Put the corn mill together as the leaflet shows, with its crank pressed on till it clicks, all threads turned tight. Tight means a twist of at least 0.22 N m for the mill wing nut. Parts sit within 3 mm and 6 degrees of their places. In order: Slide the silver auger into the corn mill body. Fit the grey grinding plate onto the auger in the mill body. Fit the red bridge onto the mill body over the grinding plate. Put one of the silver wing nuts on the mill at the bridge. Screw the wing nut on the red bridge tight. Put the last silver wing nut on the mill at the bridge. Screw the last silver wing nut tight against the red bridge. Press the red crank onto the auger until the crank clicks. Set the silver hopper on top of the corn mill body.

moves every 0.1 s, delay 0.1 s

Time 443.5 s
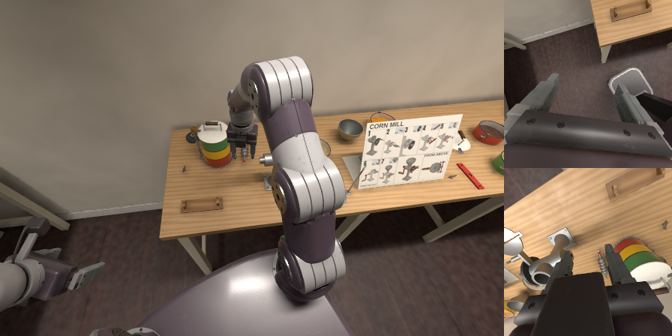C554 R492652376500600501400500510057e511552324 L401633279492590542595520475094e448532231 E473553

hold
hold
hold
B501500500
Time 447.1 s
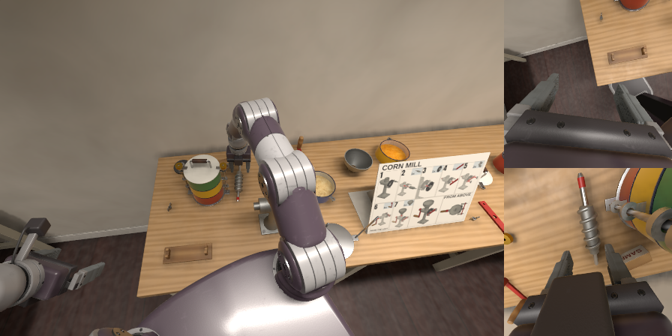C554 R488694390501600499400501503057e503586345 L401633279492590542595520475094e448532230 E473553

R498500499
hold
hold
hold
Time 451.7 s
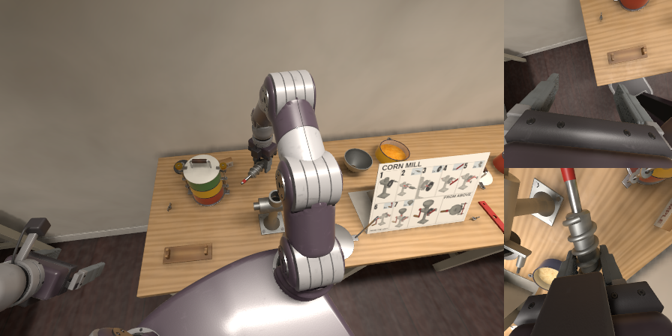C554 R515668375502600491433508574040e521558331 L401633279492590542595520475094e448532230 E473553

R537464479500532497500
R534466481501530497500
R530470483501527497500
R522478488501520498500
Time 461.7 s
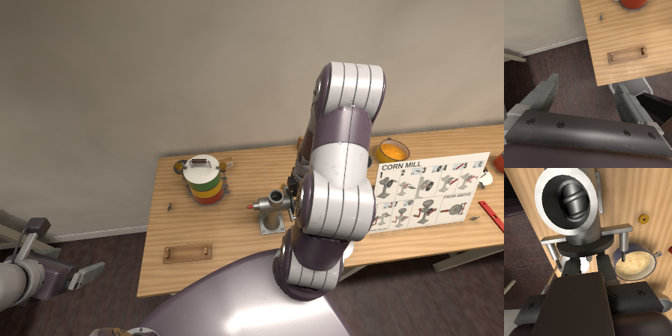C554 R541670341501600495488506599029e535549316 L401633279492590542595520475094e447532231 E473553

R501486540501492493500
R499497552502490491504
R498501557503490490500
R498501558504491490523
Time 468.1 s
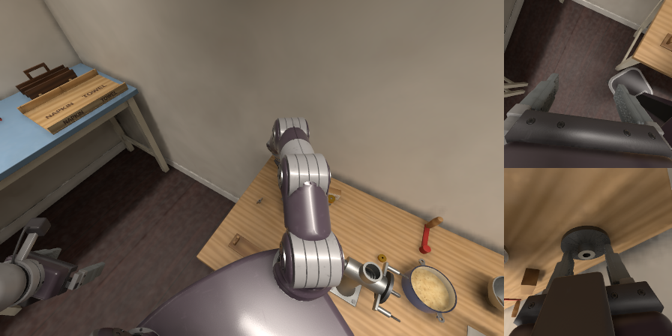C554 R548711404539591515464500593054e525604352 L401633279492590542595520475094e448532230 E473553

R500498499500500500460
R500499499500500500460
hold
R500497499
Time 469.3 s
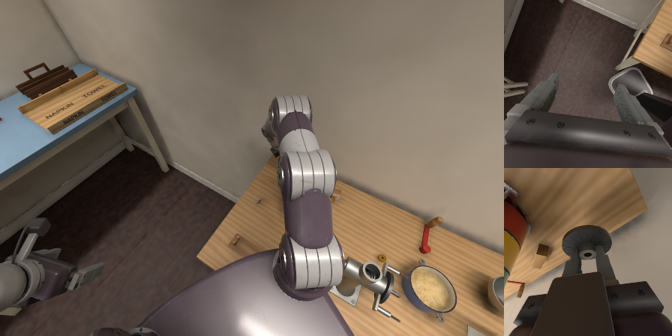C554 R541687401539591515460502592028e522584347 L401633279492590542595520475094e447532230 E473553

R460462481496490499500
R460462481497491499500
R460463482498490499500
R460463482498489499500
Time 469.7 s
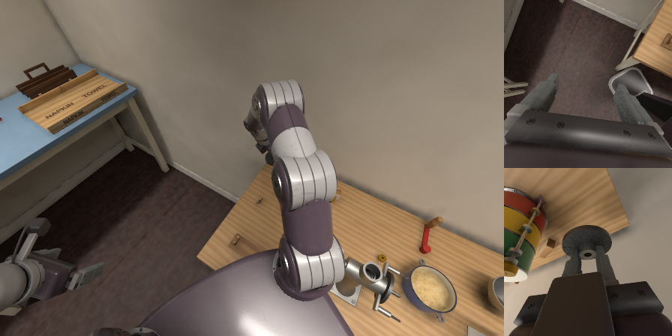C554 R524671393538591517447507585028e513570339 L401633279492590542595520475094e448532230 E473553

R460462482499489500500
R459463482500490501500
R459463482501489501500
R459462483501489501500
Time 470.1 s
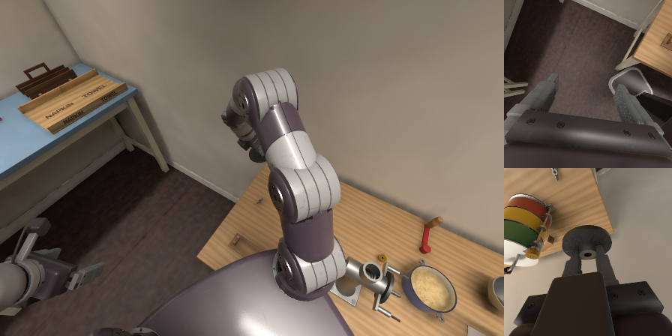C554 R507656386535591522435507575028e506559328 L401633279492590542595520475094e448532230 E473553

R459462483502489501500
R459463483502489502500
R463467484502490503500
R468471486502491503500
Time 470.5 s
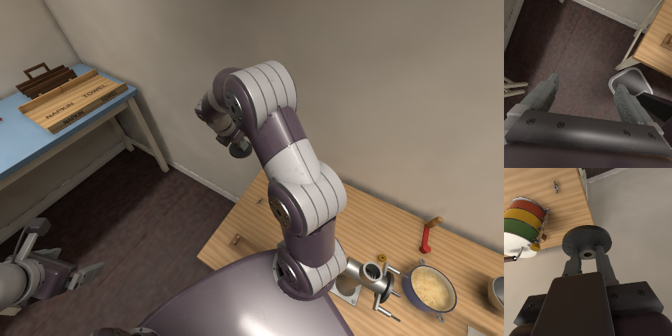C554 R488640379528591531422503562028e502548314 L401633279492590542595520475094e448532231 E473553

R476477490502493502500
R485485494502496501500
R493492497
hold
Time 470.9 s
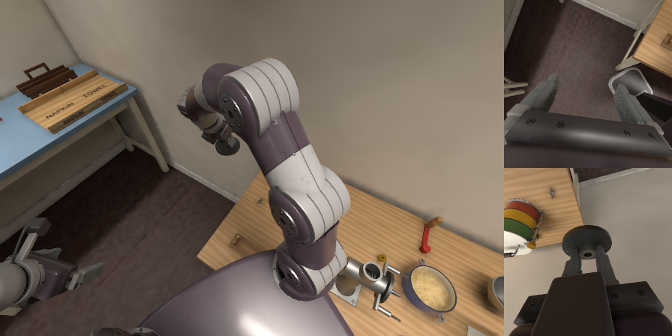C554 R481634377525590535418500557028e502546310 L401633279492590542595520475094e448532231 E473553

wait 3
R501498499
hold
R502498499
hold
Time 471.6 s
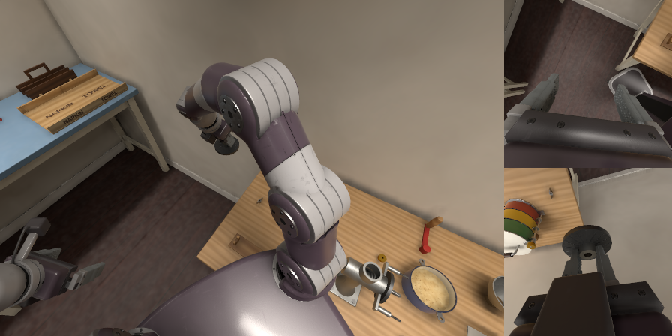C554 R481633377525590535418500557028e502546309 L401633279492590542595520475094e448532231 E473553

R501498499
hold
E502500
E519502
E546505
E574508
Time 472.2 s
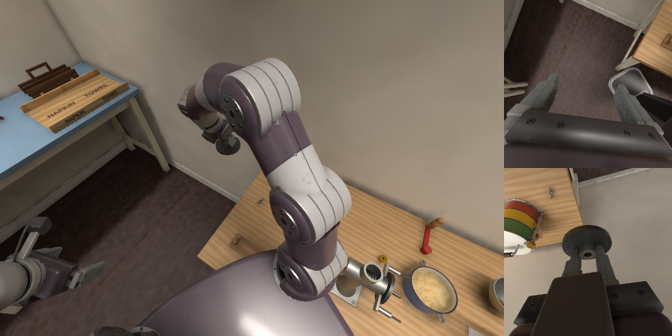C554 R486633377526590534420500560028e505546309 L403633283493590543594520472094e448532233 E475553

E587509
E578508
E551505
hold
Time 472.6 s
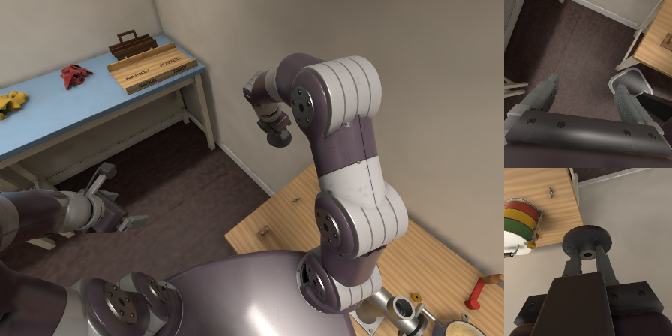C556 R531633375535590525442500581028e529545304 L424633310506590543581520445094e452531248 E492555

hold
hold
hold
hold
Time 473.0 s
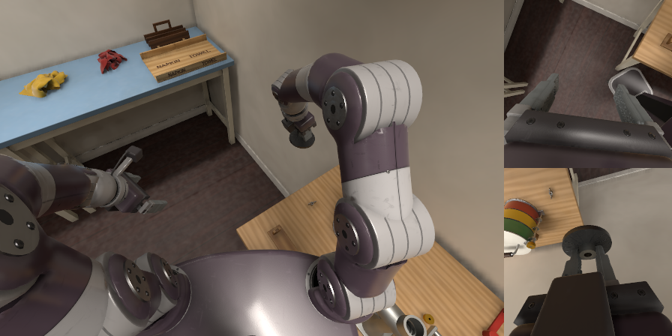C556 R544632372537590522449500586028e535545301 L431632316510590542576520438094e453531253 E497556

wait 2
B497498495
B493494486
B488491476
B483487467
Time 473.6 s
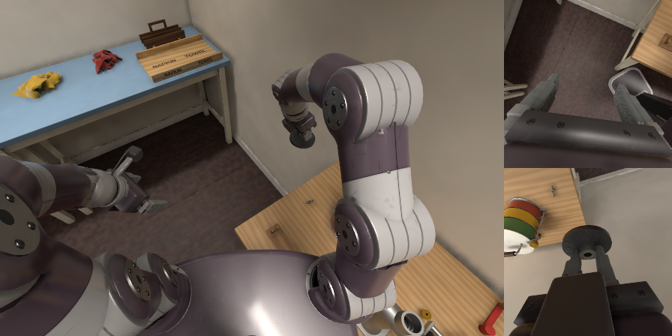C557 R544632371537590521449501586028e535545301 L431633316511590542576520438094e454531252 E497556

B477484459
B473481450
B469478443
B465476436
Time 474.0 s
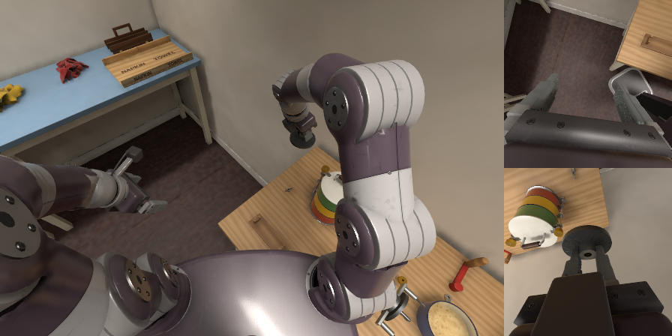C557 R544632371537590522449500586028e533544303 L431632316510590542576520438094e452531252 E497556

B462475431
B460473426
B458471422
B456471420
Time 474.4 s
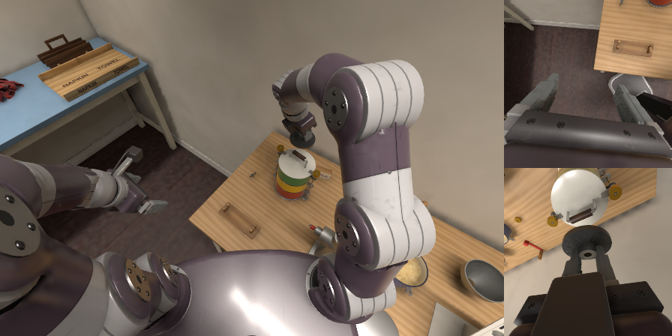C556 R544632371537590521449500586028e532545304 L431632316510590542576520438094e452531252 E497556

B454470417
B454470417
B455470417
B456471420
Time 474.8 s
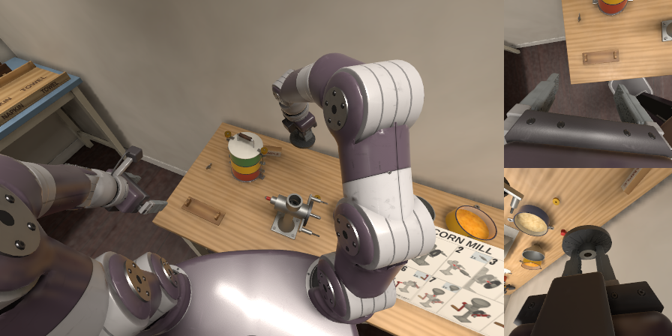C556 R544633371537591522449500586028e531545304 L431632316510590542576520438094e451531253 E497556

B457471421
B460473426
B463475432
B466477438
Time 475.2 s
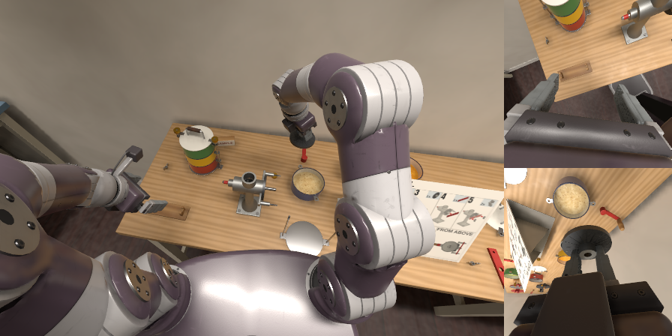C556 R544633372536591522449500586028e531545304 L431632316510590542576520438094e451531253 E497556

B470479443
B474481450
B478484459
B482487468
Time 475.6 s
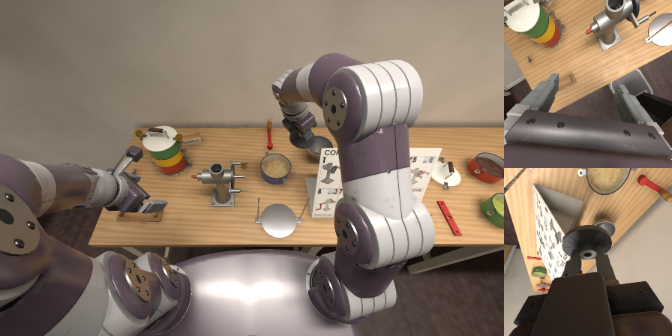C556 R544632372537591522449500586028e533545304 L431632316510590542576520438094e452531253 E497556

B487491477
B493495486
hold
hold
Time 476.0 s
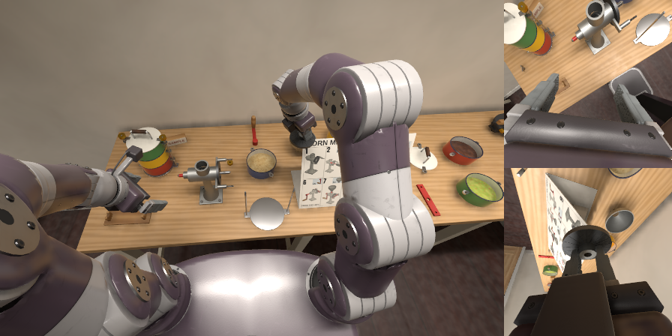C556 R544632372537590522449500586028e534545302 L431632317510590542576521438094e453531253 E497556

hold
hold
hold
hold
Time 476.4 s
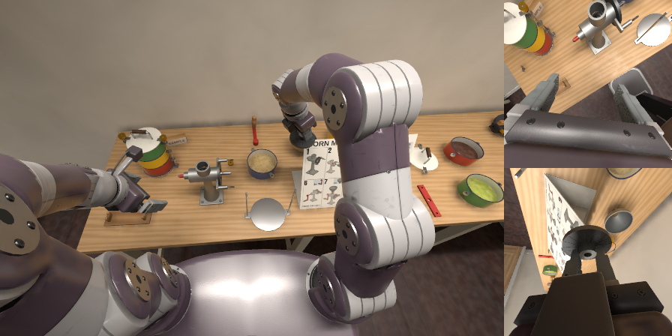C556 R544633371537590521449500586028e535545301 L431633316510590542576520438094e454531252 E497556

hold
hold
hold
R485511499511496506500
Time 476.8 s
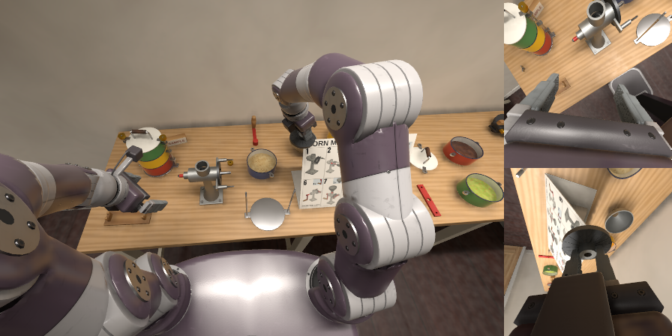C556 R544632372537590522449500586028e535545302 L431632316510590542576520438094e453531253 E497556

R470523497520493514500
R463526493519493522500
R463524491514494527500
R470520492508497526500
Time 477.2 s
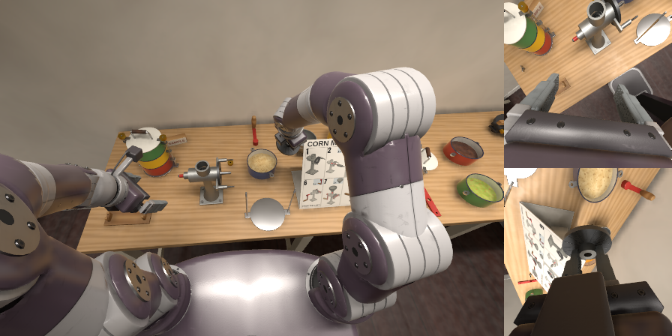C556 R532642371514588546446468578028e536544296 L431632316510590542576520438094e454531253 E497556

R476516494503499522500
R480513497501499520500
R479514496499500523500
R473518492495500528500
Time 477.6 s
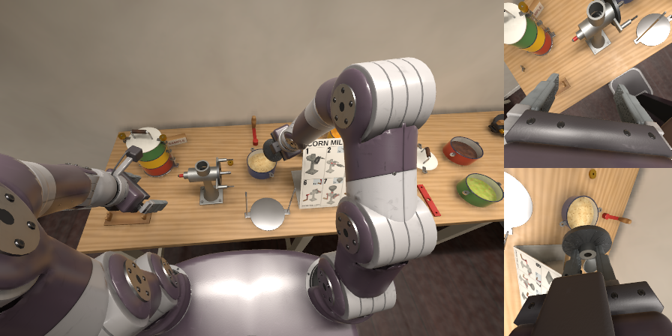C556 R520650370480584550461446575028e538543303 L431632316510590542576520438094e454531252 E497556

R471518489491500531500
R473517488488500532500
R475515488486499531500
R476514489484498529500
